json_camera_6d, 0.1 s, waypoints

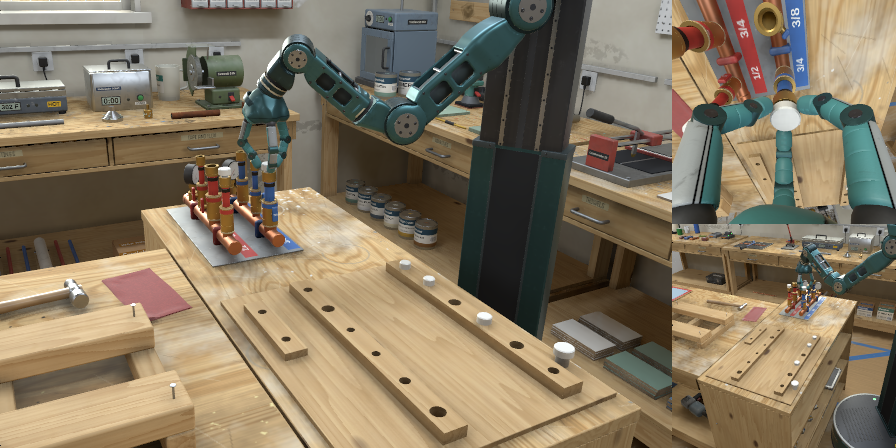R -147 -132 1398, -1 93 36, 98 8 -18, 32, tips 0 -22 151, 21 12 152, -23 13 152. Base. Camera 594, 3 -93 -37
{"arm": {"position": [-0.147, -0.132, 1.398], "rotation": [0.197, -0.356, 0.914, 0.980, 0.077, -0.181], "gripper": 0.032, "thumb": [0.000, -0.022, 0.151], "index": [0.021, 0.012, 0.152], "middle": [-0.023, 0.013, 0.152]}, "base": [0.000, 0.000, 0.000]}

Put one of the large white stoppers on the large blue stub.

{"arm": {"position": [-0.146, -0.147, 1.384], "rotation": [0.197, -0.356, 0.914, 0.980, 0.078, -0.181], "gripper": 0.061, "thumb": [0.000, -0.038, 0.152], "index": [0.034, 0.020, 0.152], "middle": [-0.036, 0.020, 0.152]}, "base": [0.000, 0.000, 0.000]}
